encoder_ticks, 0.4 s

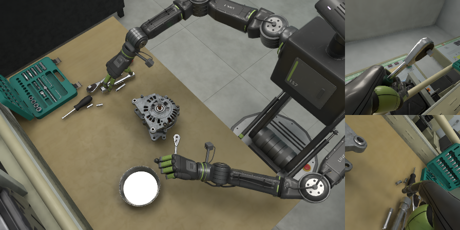R joints 69 78 -72 77 79 -48 -1, 524 -568 817, 2 -14 -99, 100 0 2, 96, tips 15 -12 123, 23 105 124, 6 106 125, -10 40 66, -22 39 60. L joints 70 8 -91 64 105 33 -36, 665 -146 914, 74 -58 -34, -22 27 -94, 0, tips 26 -67 106, 21 -44 62, 5 -40 64, -10 -36 59, -18 -33 50. Torso joints 298. Camera 855 181 1968, -30 -37 -88, -76 65 -1
2835,2933,1227,2922,2945,1500,2036,96,15,-12,123,23,105,124,6,106,125,-10,40,66,-22,39,60,2846,2135,1016,2775,3237,2428,1640,0,26,-67,106,21,-44,62,5,-40,64,-10,-36,59,-18,-33,50,298

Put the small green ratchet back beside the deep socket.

2934,2933,1310,2981,2958,1330,2103,63,15,10,124,23,83,126,6,85,125,-10,40,66,-21,39,59,2793,2138,1093,2833,3341,2458,1650,0,27,-84,91,20,-40,61,5,-40,63,-12,-38,57,-16,-36,49,298
